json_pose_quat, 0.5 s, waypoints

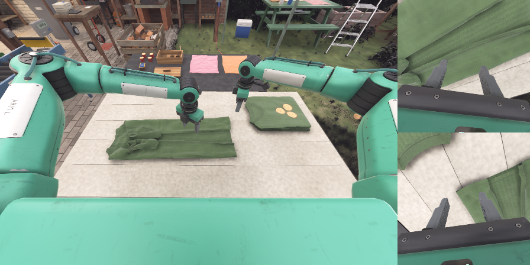R 658 -209 142, 0 -1 -100, -97 23 0, 55. L 516 37 137, 0 0 -100, -57 -82 0, 59. Base. Head 0 54. Camera 129 0 631, 58 0 -81, 0 -100 0
{"right": {"position": [0.658, -0.209, 0.142], "rotation": [0.003, 0.619, -0.786, 0.002], "gripper": 0.055}, "left": {"position": [0.516, 0.037, 0.137], "rotation": [0.002, -0.954, 0.301, 0.001], "gripper": 0.059}, "base": [0.000, 0.000, 0.000], "head": [0.001, 0.943]}

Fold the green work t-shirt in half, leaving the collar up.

{"right": {"position": [0.662, -0.194, 0.126], "rotation": [0.003, 0.887, -0.461, 0.001], "gripper": 0.058}, "left": {"position": [0.487, -0.065, 0.121], "rotation": [0.000, -0.987, 0.159, 0.002]}, "head": [0.000, 0.941]}
